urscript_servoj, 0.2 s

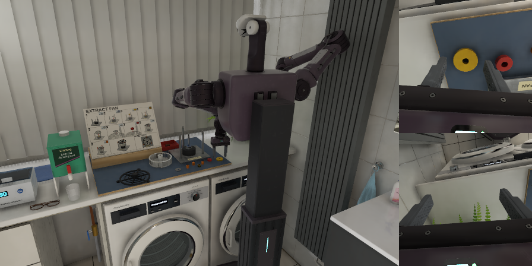R joints -6 132 3 129 -58 29 135, 366 -343 315, 0 0 -100, -9 100 0, 110. L joints 76 8 -108 78 -68 -9 159, 443 -4 43, 0 0 -100, 3 100 0, 60. Torso joints 903. Base. Camera -956 533 739, 90 -26 -34, -28 -96 0
servoj([-0.0976, 2.3102, 0.0516, 2.2446, -1.0092, 0.5103, 2.3574]) # right
rq_move(0) # right
servoj([1.3337, 0.1435, -1.8872, 1.3683, -1.1810, -0.1644, 2.7719]) # left
rq_move(115) # left
set_torso([0.903])
set_base([0.000, 0.000, 0.0000])

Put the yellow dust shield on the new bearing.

servoj([-0.0969, 2.3101, 0.0517, 2.2454, -1.0094, 0.5102, 2.3580]) # right
servoj([1.3083, 0.1316, -1.8996, 1.3303, -1.1565, -0.1706, 2.7478]) # left
set_base([0.000, 0.000, 0.0004])
